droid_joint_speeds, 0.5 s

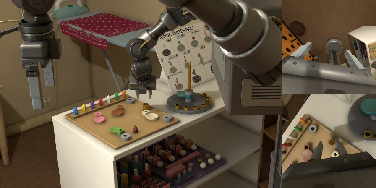R joints 50 69 -88 87 -64 -42 20, 359 -665 865, -1 -54 -84, -100 3 -1, 42. L joints 136 26 -129 91 -74 40 146, 548 285 1301, 0 0 -100, 0 -100 0, 110. Torso joints 875. Camera 310 1188 1688, 3 -91 -40, -100 -2 -3

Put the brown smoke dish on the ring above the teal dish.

[0.19, -0.52, 0.09, -1.14, 0.00, 0.37, -0.37, 0.62, 0.00, 0.00, 0.00, 0.01, 0.00, 0.00, 0.00, 0.00, 0.000]
